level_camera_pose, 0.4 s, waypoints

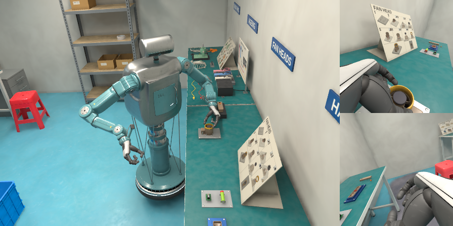R -213 898 1074, 81 50 -31, -36 0 -93, 17, tips 17 24 106, 17 69 107, 7 44 74. L 204 967 1493, -53 65 -54, -72 0 70, 38, tips 15 -10 124, 15 -83 125, 6 -43 74. Base. Camera 1045, -3 50 87, 100 7 0
R447724518581550469464500407017t500500500i500500500m500500500 L551742623447565446428500570038t500500500i500500500m500500500 B500500500

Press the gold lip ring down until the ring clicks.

L551740623447565446428500570029t500494500i500507500m500500501
